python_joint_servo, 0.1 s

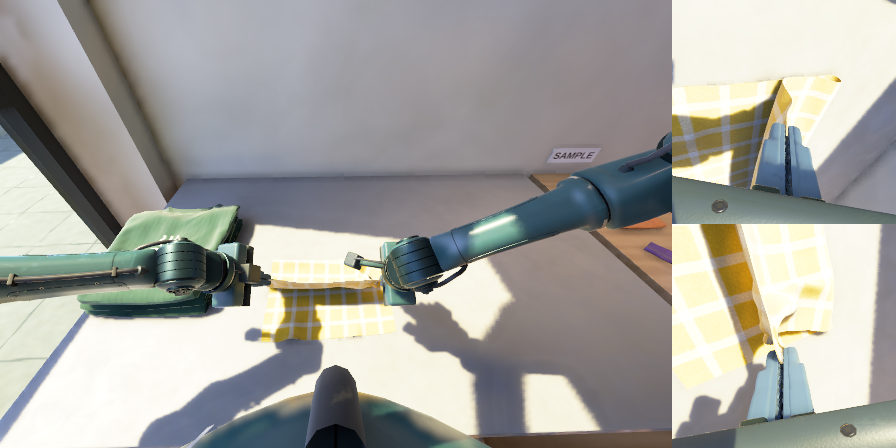R joints 101 29 -128 119 -132 60 16, 453 -108 876, 49 3 -87, 87 3 49, 2. L joints 81 58 -107 122 44 -45 -10, 453 156 877, 49 -32 -81, 86 3 50, 2. Torso joints 403. Base. Head 0 41. Camera 113 0 1338, 75 0 -66, 0 -100 0
right.servo_j([1.771, 0.503, -2.228, 2.079, -2.296, 1.046, 0.271])
right.gripper.move(0.002)
left.servo_j([1.408, 1.005, -1.860, 2.133, 0.773, -0.789, -0.175])
left.gripper.move(0.002)
torso.move(0.403)
base.move(0.000, 0.000, 0.000)
head.move(-0.001, 0.722)

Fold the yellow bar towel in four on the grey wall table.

right.servo_j([1.768, 0.503, -2.229, 2.081, -2.299, 1.047, 0.275])
right.gripper.move(0.003)
left.servo_j([1.403, 1.007, -1.861, 2.138, 0.765, -0.790, -0.172])
left.gripper.move(0.000)
head.move(-0.001, 0.723)
